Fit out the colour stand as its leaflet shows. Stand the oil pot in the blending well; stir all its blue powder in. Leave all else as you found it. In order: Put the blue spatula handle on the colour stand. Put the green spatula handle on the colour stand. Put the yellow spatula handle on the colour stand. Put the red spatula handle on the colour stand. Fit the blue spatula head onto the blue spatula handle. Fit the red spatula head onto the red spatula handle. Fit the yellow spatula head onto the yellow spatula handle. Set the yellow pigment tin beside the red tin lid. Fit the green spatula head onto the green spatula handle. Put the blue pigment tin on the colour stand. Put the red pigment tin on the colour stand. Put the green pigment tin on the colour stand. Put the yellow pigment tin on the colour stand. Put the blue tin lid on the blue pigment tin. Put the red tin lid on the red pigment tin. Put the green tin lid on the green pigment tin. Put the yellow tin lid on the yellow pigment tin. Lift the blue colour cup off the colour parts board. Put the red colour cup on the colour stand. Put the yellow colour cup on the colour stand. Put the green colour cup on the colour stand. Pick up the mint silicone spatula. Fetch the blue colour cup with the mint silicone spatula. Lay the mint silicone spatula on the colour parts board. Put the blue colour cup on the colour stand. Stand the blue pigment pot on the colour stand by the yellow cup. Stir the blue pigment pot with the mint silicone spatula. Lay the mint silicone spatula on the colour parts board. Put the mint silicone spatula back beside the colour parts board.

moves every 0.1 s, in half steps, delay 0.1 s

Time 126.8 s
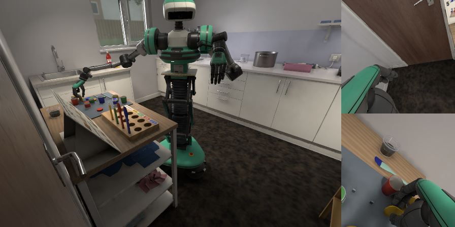C528 R308614550500600500431500428009t515535625i524560626m506559626r490541566l478539560e400551598 L556558455500600500523500597096t515512623i521394624m504394625r487393622l472396602e609565522

Rt500505500i500495500m500494500
R500500500t500505500i500494500m500494500
Rt500504498i499498499m500497498
Rt501512495i498495497m500495496r500500498l500500498
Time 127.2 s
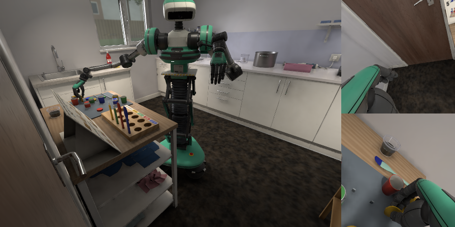C528 R308614549500600500431500428003t515537626i524555626m506555627r490541566l478539560e400551598 L556558455500600500523500597096t515512623i521394624m504394625r487393622l472396602e609565522

Rt502520492i498492496m499492494r500500497l501500497
Rt503521491i498491496m499490494
Rm499490495r500500497l501501497
Rt502520492r500500497
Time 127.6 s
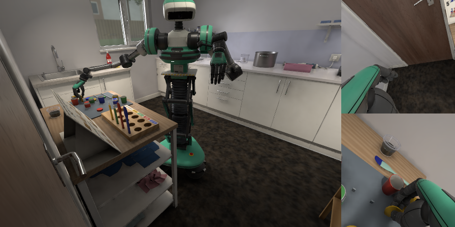C528 R308614550500600500431500428001t515539624i524555625m506555625r490540563l479539557e400551598 L556558455500600500523500597096t515512623i521394624m504394625r487393622l472396602e609565522

R500488500l500500498
R502468498r500500497l500500498
R513446487
R530436472500502500500r500501497l500501498
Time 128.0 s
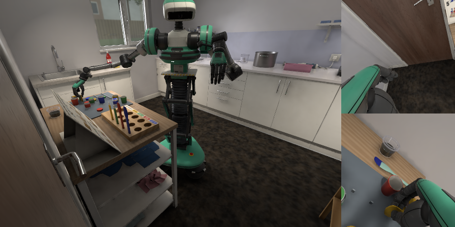C528 R308611549500600500431500428001t515539624i524555625m506555625r490540560l479540554e400550601 L556558455500600500523500597096t515512623i521394624m504394625r487393622l472396602e609565522

R551436453
R566444438r499501498l500501498e512498533
R575452429
R579460425
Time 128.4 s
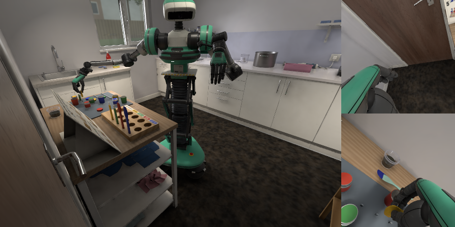C528 R319598539499600500430499428001t515539624i524555625m506555625r490541557l478541552e403550608 L556558455500600500523500597096t515512623i521394624m504394625r487393622l472396602e609565522

R581466423r500501499l500501499
R581470423
R579470423500502498500
R579472423
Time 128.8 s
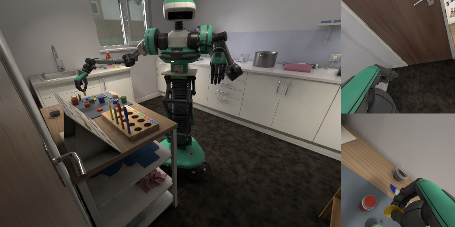C528 R335591524499600500430499429001t515539624i524555625m506555625r490542556l478542551e403551608 L556558455500600500523500597096t515512623i521394624m504394625r487393622l472396602e609565522

R581474423e485488483
R581476423500500500500
R581476423
R581478423
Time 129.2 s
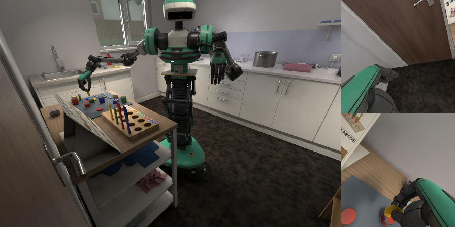C528 R352586508499600500429500429001t515539624i524555625m506555625r490542556l478542551e400548603 L556558455500600500523500597096t515512623i521394624m504394625r487393622l472396602e609565522

R581478423
R581478423
R579478423498502500500
R579480425
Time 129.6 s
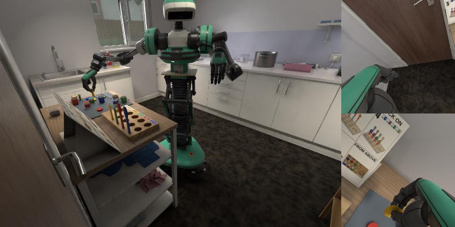C528 R368582493499600500429500429001t515539624i524555625m506555625r490542556l478542551e394544593 L556558455500600500523500597096t515512623i521394624m504394625r487393622l472396602e609565522

R579482425500502498500
R579482423
R581482421
R583482420498500500500
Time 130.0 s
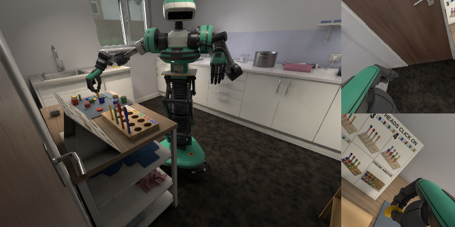C528 R385578477500600500428500430001t515539624i524555625m506555625r490542556l478542551e396548576 L556558455500600500523500597096t515512623i521394624m504394625r487393622l472396602e609565522

R581482423
R575484427
R564490438
R547498455
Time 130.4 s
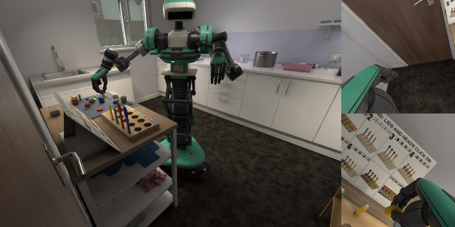C528 R401575462500600500429500430001t515539624i524555625m506555625r490542556l478542551e403553558 L556558455500600500523500597096t515512623i521394624m504394625r487393622l472396602e609565522

R528502472
R515502487500502500500
R508500493
hold
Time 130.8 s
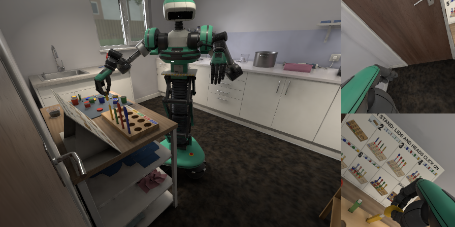C528 R407575456500600500428500431001t515539624i524555625m506555625r490542556l478542551e406554553 L556558455500600500523500597096t515512623i521394624m504394625r487393622l472396602e609565522

hold
R500500500
hold
hold
R500502502498500500500
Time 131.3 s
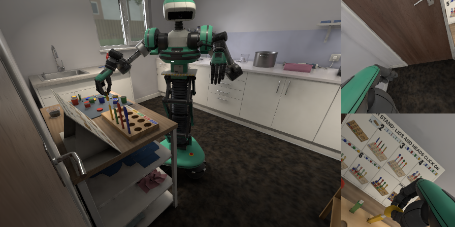C528 R407575456500600500428500431001t515539624i524555625m506555625r490542556l478542551e406554553 L556558455500600500523500597096t515512623i521394624m504394625r487393622l472396602e609565522

R502504504496498502500
R502508504
R502510504
R500512502
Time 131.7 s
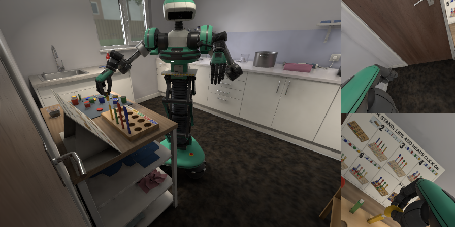C528 R407576457499600498429498430001t515539624i524555625m506555625r490542556l478542551e406555554 L556558455500600500523500597096t515512623i521394624m504394625r487393622l472396602e609565522

R500512500
R500512500
R500510500
R500508500
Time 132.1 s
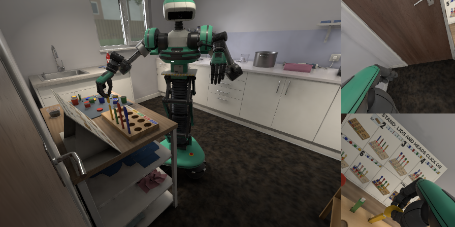C528 R407579457499600498429498430001t515539624i524555625m506555625r490542556l478542551e406556555 L556558455500600500523500597096t515512623i521394624m504394625r487393622l472396602e609565522

R500510500
R502512500
R500514500
R500514500
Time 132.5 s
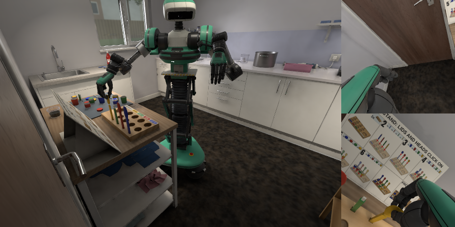C528 R407581457499600498429498430001t515539624i524555625m506555625r490542556l478542551e406556555 L556558455500600500523500597096t515512623i521394624m504394625r487393622l472396602e609565522

R500514500
R500516500
R500520500500500500500
R500522500
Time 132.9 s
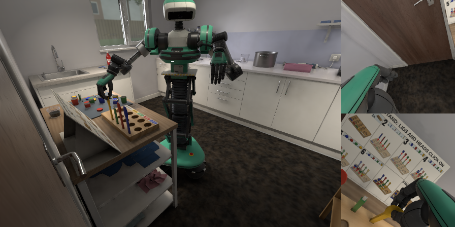C528 R407582456499600497429497430001t515539624i524555625m506555625r490542556l478542551e406557556 L556558456500600500523500597096t515512623i521394624m504394625r487393622l472396602e609565522

R498524500
R498522500
R500526502
R500526502
